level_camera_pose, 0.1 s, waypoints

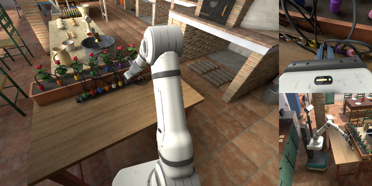R -89 572 713, -42 81 41, 70 0 71, 12. Base. Camera 1446, 0 71 70, 100 0 0
R478643428458581541570500571012 B500500500

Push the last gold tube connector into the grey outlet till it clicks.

R478643428458581541570500571000
